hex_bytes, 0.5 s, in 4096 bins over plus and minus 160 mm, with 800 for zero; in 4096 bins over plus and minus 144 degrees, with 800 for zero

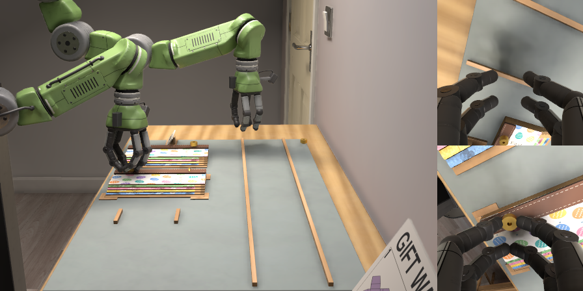R -221 440 1249, -4 100 -9, 92 0 -38, 14, tips 18 -15 147, 18 15 147, -18 6 143, -18 -7 143. L 72 405 1496, 0 100 0, 33 0 -95, 30, tips 18 23 147, 18 -23 147, -18 -23 147, -18 23 146. Base. Camera 1289, 0 30 95, 100 1 0

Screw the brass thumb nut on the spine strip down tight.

8067DE7F88057FF86DFF47F37D781380083780E800812806800800800800800800800800800C31800800800800800800800800800800800800800800800
